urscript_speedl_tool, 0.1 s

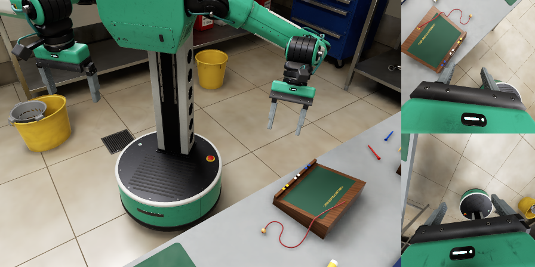R -305 415 659, 0 100 0, -96 0 28, 110. L 229 549 691, -18 86 -47, -94 -1 35, 64. Camera 1493, 0 64 77, 100 0 0

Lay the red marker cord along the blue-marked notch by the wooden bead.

speedl(in_tool([0.003, -0.003, 0.002, 0.00, 0.00, 0.00]), a=5) # right
rq_move(0) # right
speedl(in_tool([0.151, -0.020, 0.171, 0.08, -0.27, -0.08]), a=5) # left
rq_move(189) # left
